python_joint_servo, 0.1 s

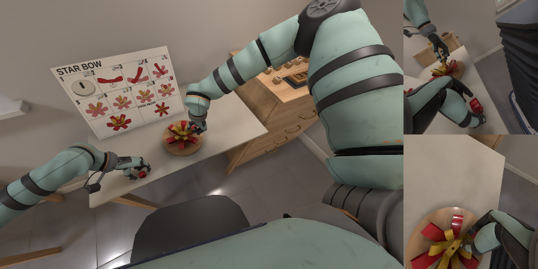R joints 112 39 -119 105 -92 54 -8, 455 -61 72, 20 58 -79, -25 -75 -62, 4, tips 13 27 105, 13 50 106, 6 37 61. L joints 26 63 -40 124 99 -66 3, 327 157 28, -24 -9 -97, -37 93 0, 27, tips 12 -12 105, 13 -66 106, 5 -37 62. Torso joints 241. Base. Camera 132 -17 552, 51 -15 -84, -23 -97 3
right.servo_j([1.956, 0.688, -2.082, 1.838, -1.609, 0.944, -0.140])
right.gripper.move(0.004)
right.move_thumb(0.013, 0.027, 0.105)
right.move_index(0.013, 0.050, 0.106)
right.move_middle(0.006, 0.037, 0.061)
left.servo_j([0.458, 1.092, -0.698, 2.163, 1.732, -1.148, 0.052])
left.gripper.move(0.027)
left.move_thumb(0.012, -0.012, 0.105)
left.move_index(0.013, -0.066, 0.106)
left.move_middle(0.005, -0.037, 0.062)
torso.move(0.241)
base.move(0.000, 0.000, 0.000)

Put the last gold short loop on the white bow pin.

right.servo_j([1.955, 0.684, -2.083, 1.838, -1.613, 0.941, -0.129])
right.gripper.move(0.000)
right.move_thumb(0.014, 0.031, 0.104)
right.move_index(0.014, 0.046, 0.105)
right.move_middle(0.006, 0.037, 0.059)
left.servo_j([0.457, 1.092, -0.698, 2.164, 1.732, -1.148, 0.053])
left.move_thumb(0.012, -0.011, 0.105)
left.move_index(0.012, -0.067, 0.105)
left.move_middle(0.005, -0.037, 0.061)
